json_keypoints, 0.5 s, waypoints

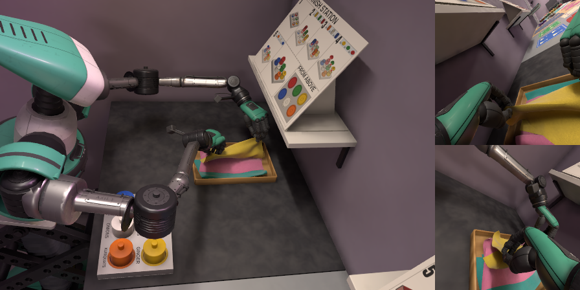R 541 161 850, 13 21 -97, 52 82 24, 0, tips 16 47 121, 22 57 125, 4 58 124, -13 54 122, -27 56 109. L 724 213 874, 23 -31 -92, -51 77 -39, 0, tips 14 -45 122, 21 -56 126, 4 -56 124, -13 -52 122, -27 -54 109. Base. Camera 390 -809 1694, 14 76 -64, 99 -10 10
{"right": {"points": [526.2, 136.9, 966.8, 536.1, 153.3, 848.0, 546.4, 169.7, 852.8], "thumb": [16.1, 46.8, 120.9], "index": [22.0, 56.8, 124.9], "middle": [4.5, 57.7, 123.9], "ring": [-12.7, 54.2, 121.9], "little": [-27.1, 56.0, 109.3]}, "left": {"points": [697.2, 250.8, 985.1, 719.2, 221.0, 870.6, 729.5, 205.6, 878.3], "thumb": [14.4, -45.2, 121.8], "index": [20.7, -56.3, 125.6], "middle": [4.2, -55.7, 124.2], "ring": [-12.7, -51.6, 121.5], "little": [-27.2, -53.6, 109.3]}, "base": [0.0, 0.0, 0.000]}

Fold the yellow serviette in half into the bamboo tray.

{"right": {"points": [526.9, 122.7, 958.8, 535.4, 136.3, 839.4, 545.8, 152.8, 843.7], "thumb": [17.5, 57.9, 115.8], "index": [20.5, 47.1, 121.2], "middle": [3.9, 55.7, 122.7], "ring": [-12.7, 54.8, 121.7], "little": [-27.0, 55.9, 109.3]}, "left": {"points": [701.8, 233.9, 967.6, 719.2, 210.7, 850.7, 729.7, 194.9, 857.1], "thumb": [17.1, -58.7, 115.8], "index": [20.6, -43.5, 120.6], "middle": [4.7, -53.1, 122.3], "ring": [-12.7, -52.2, 121.5], "little": [-27.1, -53.6, 109.3]}, "base": [0.2, 0.0, 0.000]}
